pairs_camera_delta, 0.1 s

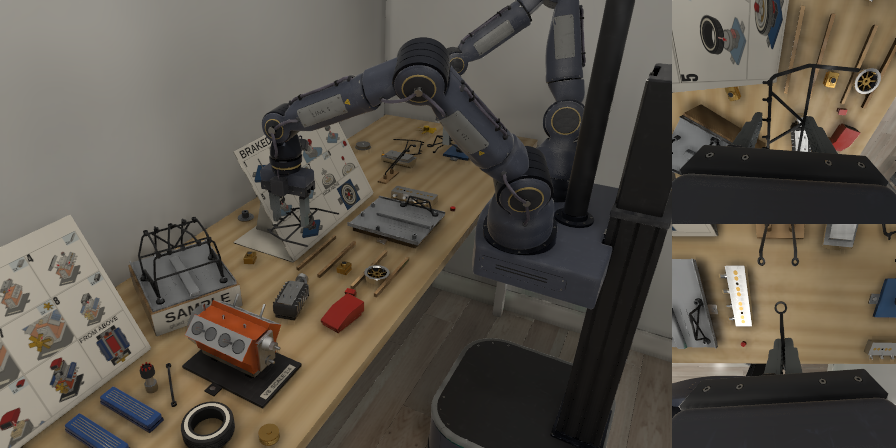R 323 -245 1590, 3 86 51, 44 -46 77, 3. L -102 -14 1235, 3 87 50, 90 19 -39, 61. Base. Camera 751, -3 -87 -50

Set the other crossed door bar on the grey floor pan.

R: position x=-30 y=+26 z=-44 rotation rx=-0.4 ry=+0.1 rz=+0.3 grip=-3 | L: position x=+0 y=+0 z=+0 grip=-10 | base forward=+0 left=+0 turn_left=+0.0
